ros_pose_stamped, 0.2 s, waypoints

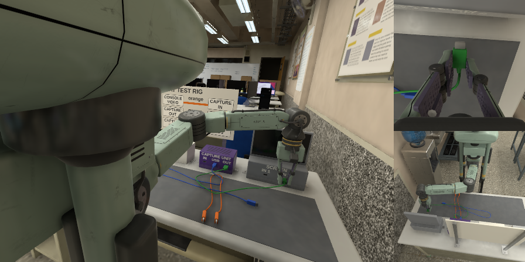R 717 -359 71, 4 -2 -100, 6 -100 3, 19. Base. Camera 8 -247 435, 90 33 -28, 36 -93 5
pose: {position: {x: 0.7166, y: -0.3591, z: 0.0708}, orientation: {x: 0.999, y: 0.030, z: 0.018, w: 0.013}}
gripper: {position: 0.0187}
base: {forward: 0.0000, left: 0.0000, turn_left: 0.000}

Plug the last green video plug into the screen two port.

pose: {position: {x: 0.7242, y: -0.3713, z: 0.0534}, orientation: {x: 1.000, y: 0.020, z: 0.012, w: 0.005}}
gripper: {position: 0.0100}
